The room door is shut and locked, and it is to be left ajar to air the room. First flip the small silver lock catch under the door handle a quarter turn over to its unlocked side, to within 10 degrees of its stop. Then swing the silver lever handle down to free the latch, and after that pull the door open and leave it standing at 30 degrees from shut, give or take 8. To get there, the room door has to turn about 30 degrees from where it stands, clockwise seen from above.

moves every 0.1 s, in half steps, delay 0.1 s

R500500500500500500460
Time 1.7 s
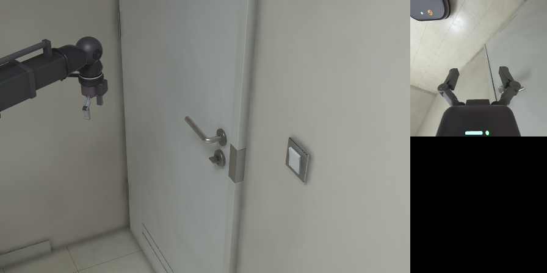C535 R432748636500600500531500595070e415699618

R508500501502492498500
R522500500505478493500
R537498501506464489500
R549498501507452482500
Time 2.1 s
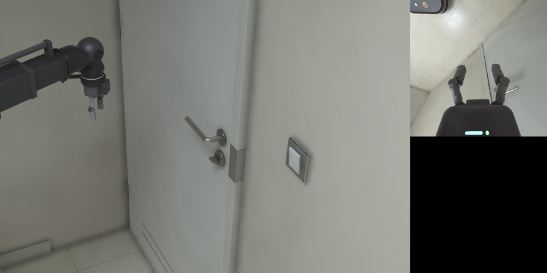C535 R436748637505600503517496598034e417699617

R557496502506446479500
R559494501506444477500
R559492501503442475500
R559492499501444473500
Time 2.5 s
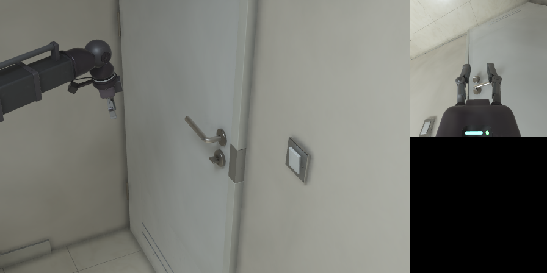C535 R449747637518598512475493597030e422699614

R558490497497444472500
R557488498495444472500
R557488498495446471500
R556486496492448469500
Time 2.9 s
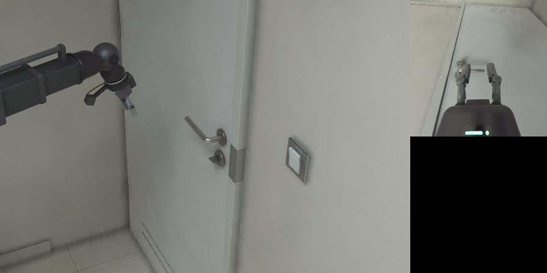C535 R461745636532593519438505578030e427699610

R556484496488448468500
R554482496486450468500
R554482494486450466500
R553482492484450466500
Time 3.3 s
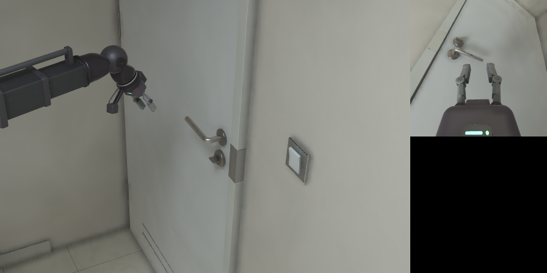C535 R473741635545586525418529549030e432700607

R553480492481452465500
R554478494479454465500
R551476492477456464500
R550476493475458462500
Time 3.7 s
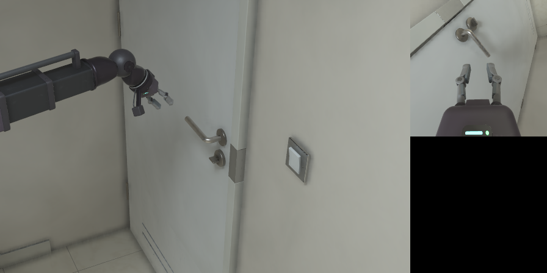C535 R484737634556577530418555513030e437700604

R549474491473458462500
R549474491473460462500
R541478492476466468500
R529484495481476475500
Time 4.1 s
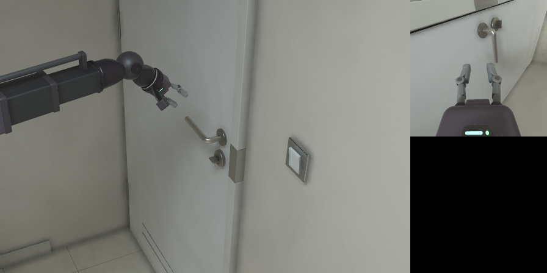C535 R494732632566567534436574479030e442699601

R517490495489486484500
hold
hold
hold
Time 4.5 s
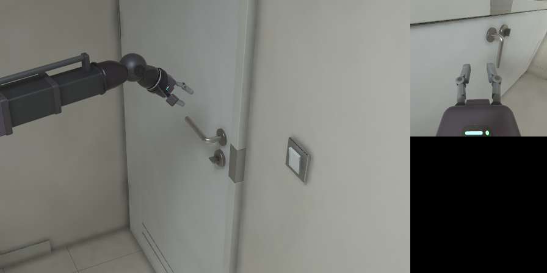C535 R496731631569564534443577471030e443700600

hold
R500504500
R500510500
R500518500e500518502
R500526500e500524502
R500532500e500532502
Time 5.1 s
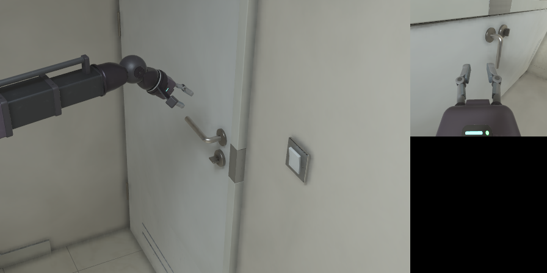C535 R496734631569564534443577471030e442703600

R500538500e500538502
R500546500e502542502
R500552500e504544501
R502558500e505544503
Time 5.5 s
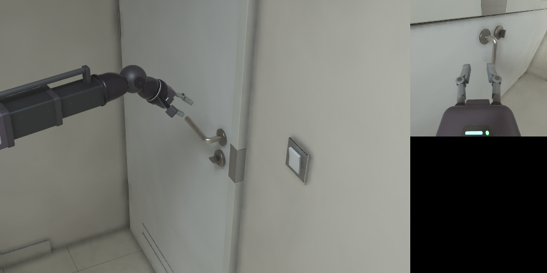C535 R496742631568564534442577471030e443712600

R502558500e505544503
R500554500e502544502
R500552500e500544500
R500552500e500544502
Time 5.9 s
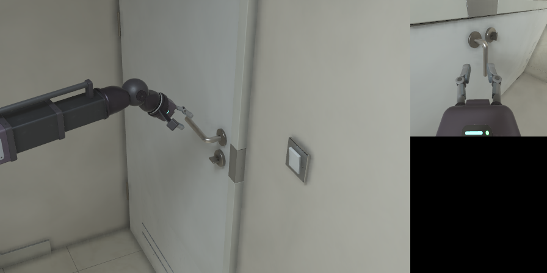C535 R496753631567566534441575471030e443722601

R500552500e500544500
R500552500e500544500
R500552500e500544500
R500552500e500544500
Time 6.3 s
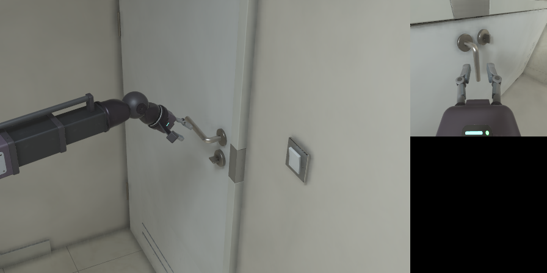C535 R496763631568565534441576471030e443732601

R500552500e500544500
R500552500e502544500
R500554500e502544502
R500554500e502544502
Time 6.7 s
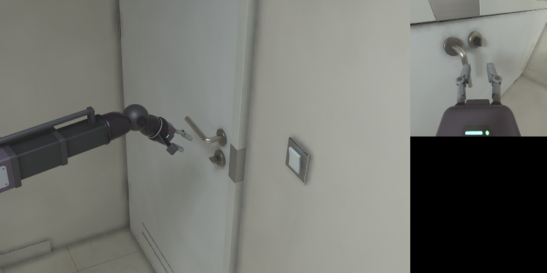C535 R496773631568565534441576471030e443742601

R500554500e502544502
R500550500e500544500
R500552500e500544500
R500552498e502544500
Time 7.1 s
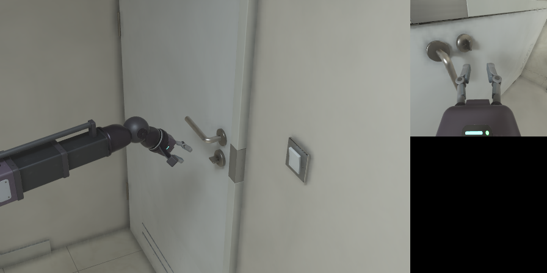C535 R496783631568565534441576471030e443752601

R500552500e502544500
R500554500e502544502
R500554500e502544502
R502552500e502544500
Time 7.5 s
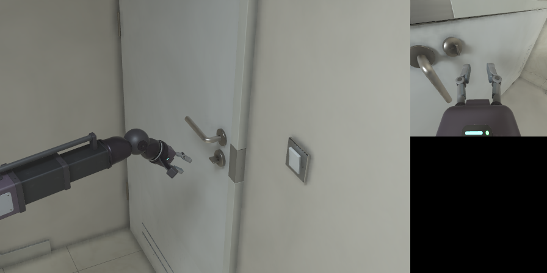C535 R496793631567566534441575471030e443762601

R502552500e502544500
R500552500e500544500
R500552500e500544500
R500552500e500544500
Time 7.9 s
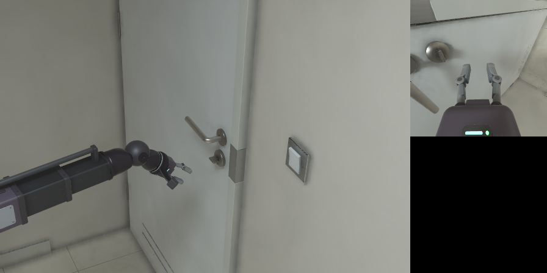C535 R496803631568566534441576471030e443772601

R500552500e500544500
R500552500e500544500
R500552500e500544500
R500548500e500544500
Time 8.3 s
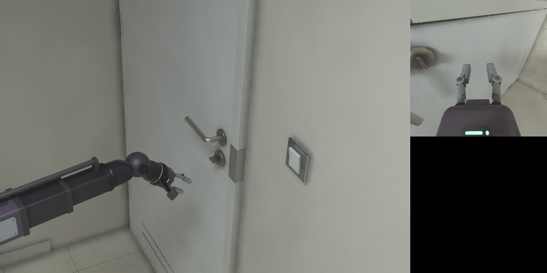C535 R496813631568565534441576471030e443782601

R500542500e498544498
R500534500e498538498
R500524498e498526498
R500516498e500514500
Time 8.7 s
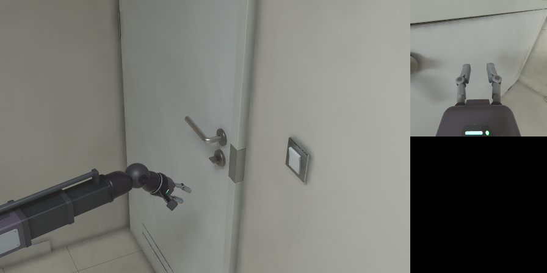C535 R496821631569564534443577472030e442790600

R500508500
hold
hold
hold
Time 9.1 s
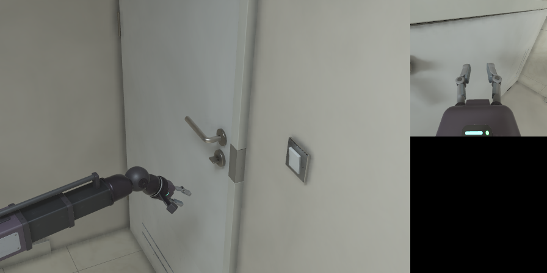C535 R496822631569564534443577471030e443791601

hold
R509490502503500493500
R518478507507500484500
R526464509512500477500
R531454513515500471500
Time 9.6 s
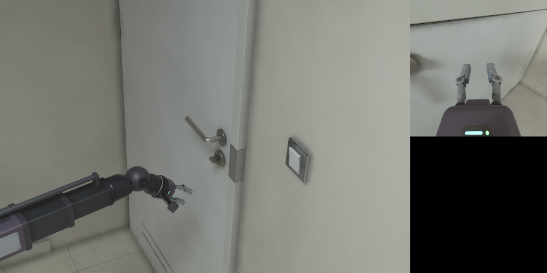C535 R499819632573558536448582474030e443791600

R531448513517500468500
R528446511517500468500
R526444507517500468500
R521442506517500468500
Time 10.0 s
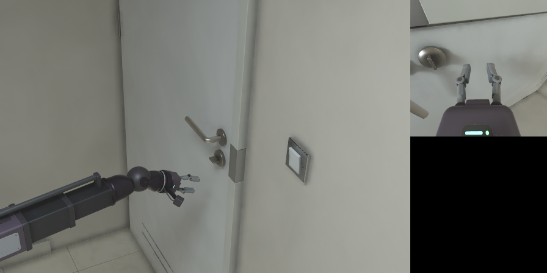C535 R505809635583536542468593484030e444791600

R517446505515500471500
R513452504513500473500
R511458502510500478500
R506466501509498482500
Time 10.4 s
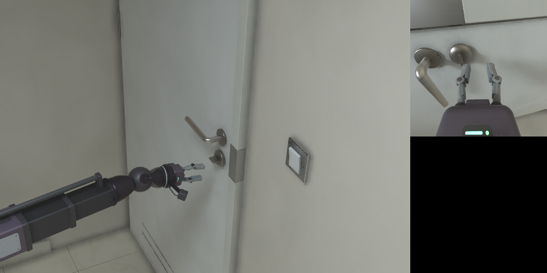C535 R509798636588514545487599494030e445791600

R504474499508498486500
R502480500506500491500
R502486500503500493500
R502494500501500496500
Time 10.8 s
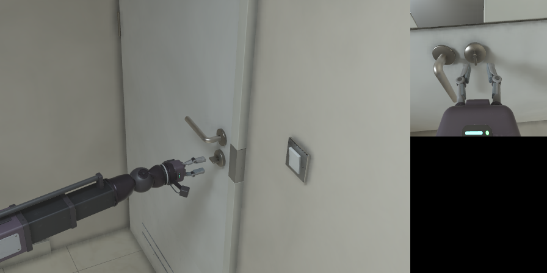C535 R509793636589504546496600498030e445791600

hold
hold
R514498508500500500490
R529496515502500498500
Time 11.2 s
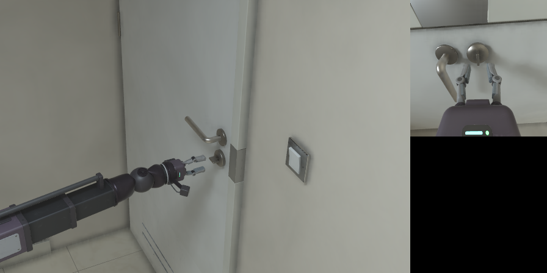C535 R510793636589503546497600498030e446791600

R534496518
R530498517
R525498514
R520500510
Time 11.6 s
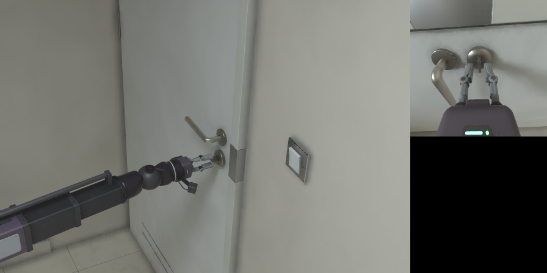C535 R516792640589502546498600499020e453791604

R511500504
hold
R500498500500500500480
hold
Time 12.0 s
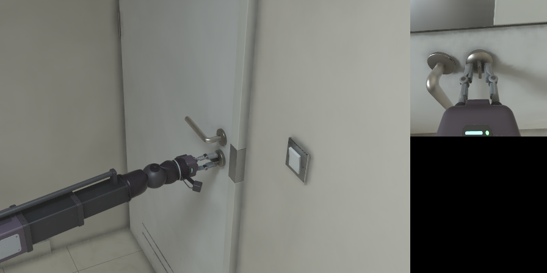C535 R518792641589502546498600499020e454791605

hold
R500500500
hold
hold
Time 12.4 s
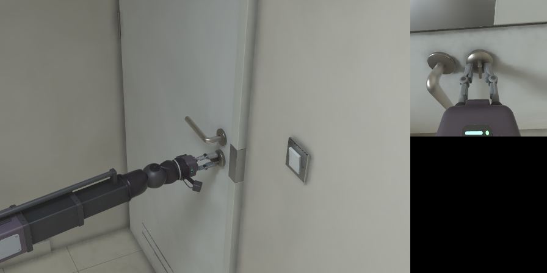C535 R518792641589502546498600499014e454791605

hold
hold
R500496500497500496500
R500496500480500490500
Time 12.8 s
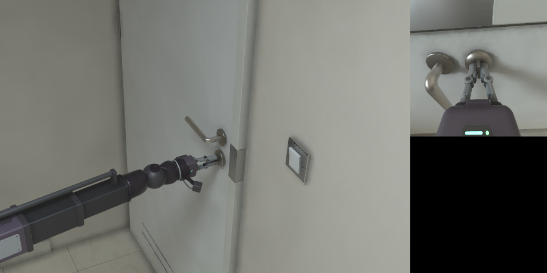C535 R518793641589502546498600499006e454791605

R500496500459500477500
R500496500437498467500
R500496500421498458500
R500496500414496455500
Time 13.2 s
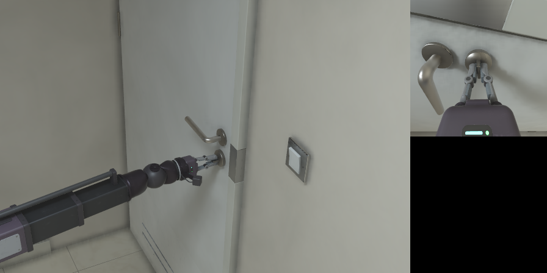C535 R518793641589503545516592464006e454791605

R500496500412496453500
R500496500414496453500
R500496498416498455500
R500496498430498462500
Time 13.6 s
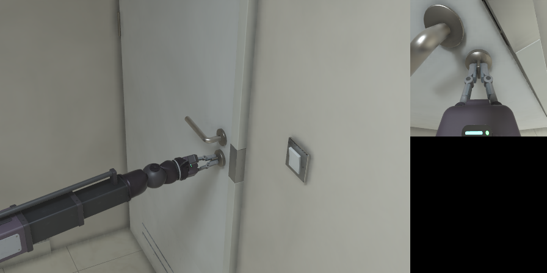C535 R518793641589502546540544419006e454791605

R500496498445498469500
R500496498466498480500
R502496498482500489500
R502496498491500494500
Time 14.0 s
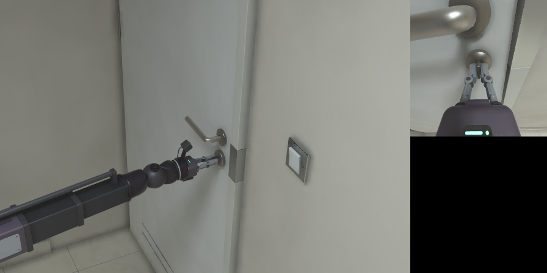C535 R518793641589502546546505411006e454791605

R502496498495500495500
R502496498495500497500
R502496498495500497500
R502496498497500496500
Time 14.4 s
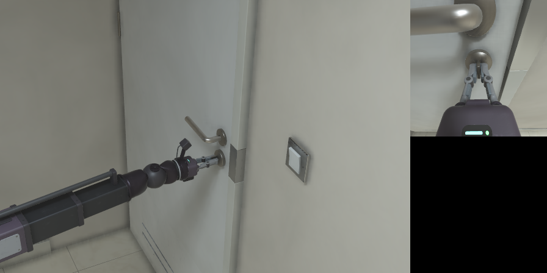C535 R518793641589502546546500411006e454791605

hold
hold
R500498498500500500500
hold
hold
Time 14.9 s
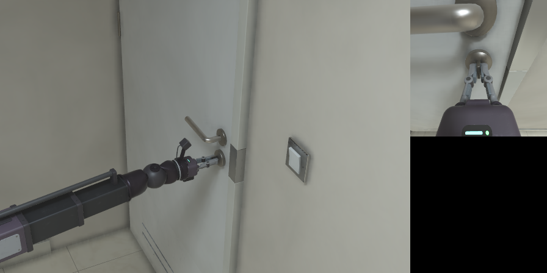C535 R518793641589502546546499411006e454791605

hold
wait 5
R500498498500500500516
hold
hold
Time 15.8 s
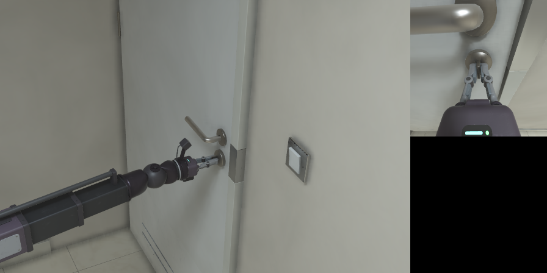C535 R518792641589502546546500411011e454791605

hold
R500500502
hold
R491500496
R477498486498500498500
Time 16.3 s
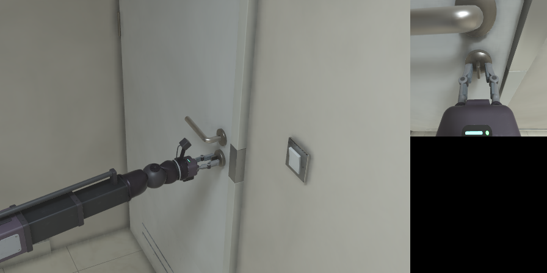C535 R518792641589502546546500411022e454791604

R465502484505500503500
R462510491517502517500
R464518501529502527500
R465522507537504534528
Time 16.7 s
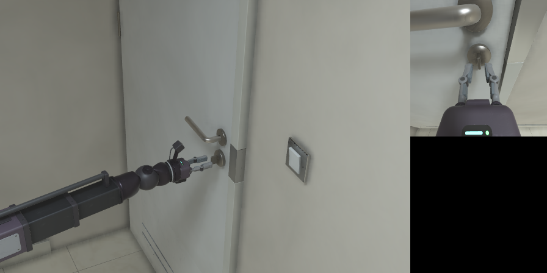C535 R511794638589505546545510411022e446791602

R466530512547506544500
R469536518557510553500
R471538522559514556500
R474538525559516556500
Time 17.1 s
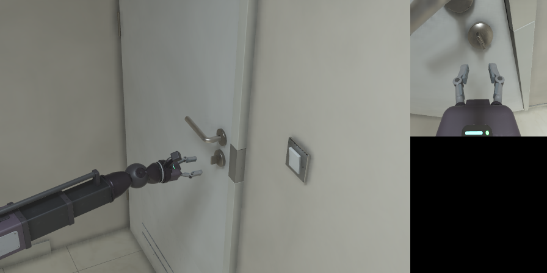C535 R504800641588518545529555421049e441791605

R474536525557520555500
R476536525557524555500
R474536525557526555500
R475534521552526551500
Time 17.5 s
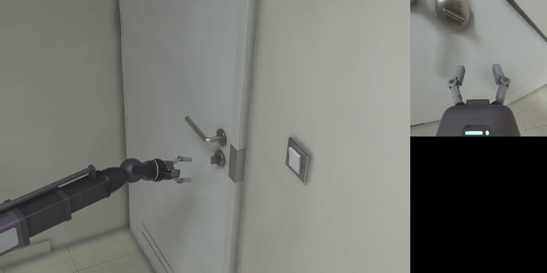C535 R498808647584534543489587452050e438791611

R479526516540522539500
R486516511525516526500
R493508505512508512500
hold
